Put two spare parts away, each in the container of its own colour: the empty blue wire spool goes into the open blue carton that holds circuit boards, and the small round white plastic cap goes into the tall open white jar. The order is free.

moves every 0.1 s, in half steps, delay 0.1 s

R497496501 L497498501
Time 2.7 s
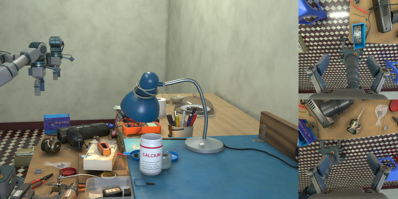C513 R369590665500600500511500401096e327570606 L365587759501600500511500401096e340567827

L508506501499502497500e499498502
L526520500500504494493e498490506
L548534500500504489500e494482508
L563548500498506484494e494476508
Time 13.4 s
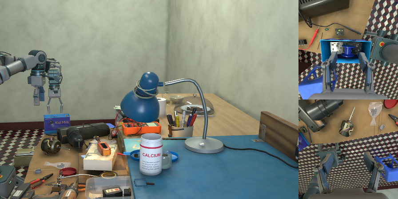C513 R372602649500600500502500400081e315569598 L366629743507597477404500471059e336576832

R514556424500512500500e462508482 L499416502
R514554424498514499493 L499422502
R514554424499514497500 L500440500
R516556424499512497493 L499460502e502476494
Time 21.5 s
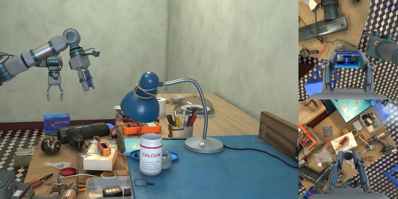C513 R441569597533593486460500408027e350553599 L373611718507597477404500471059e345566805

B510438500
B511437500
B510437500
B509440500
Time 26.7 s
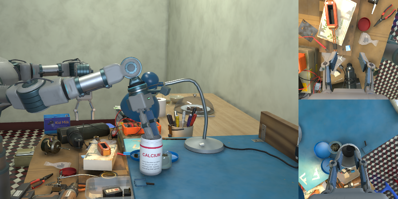C513 R506587510533593486460500408032e411559517 L430611633507597477404500471059e401566722

hold
R489478506
R481460509
R469448513
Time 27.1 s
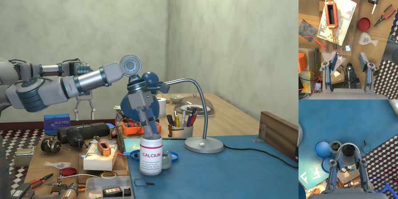C513 R505583511533593486460500408032e410558516 L430611633507597477404500471059e401566722

R457448519500500500515
R439454527
R426462532500502500528
R424470531
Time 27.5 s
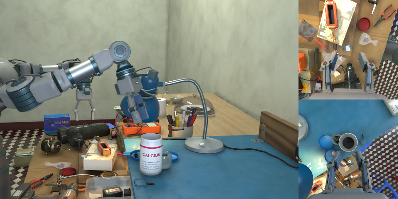C513 R493573516534593485460500409058e403557508 L430611633507597477404500471059e401566722

R431474530
R449480524
R464484518
R481490509
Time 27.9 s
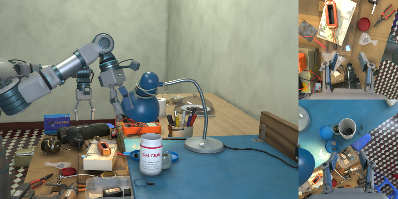C513 R482569521534593485460500409060e398558502 L430611633507597477404500471059e401566722

hold
R497498503
hold
hold
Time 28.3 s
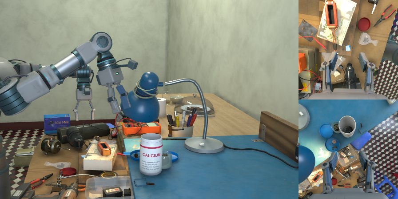C513 R481569521533593485459500409060e398558502 L430611633507597477404500471059e401566722

hold
hold
hold
hold
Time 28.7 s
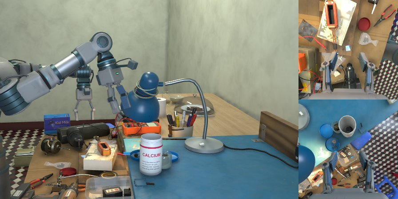C513 R481569521533593485460500409060e398558502 L430611633507597477404500471059e401566722

hold
hold
hold
hold
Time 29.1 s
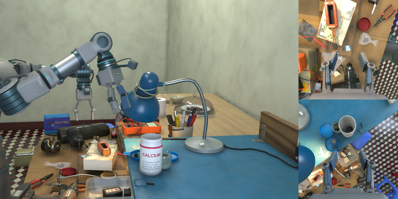C513 R481569521533593485460500409060e398558502 L430611633507597477404500471059e401566722

done
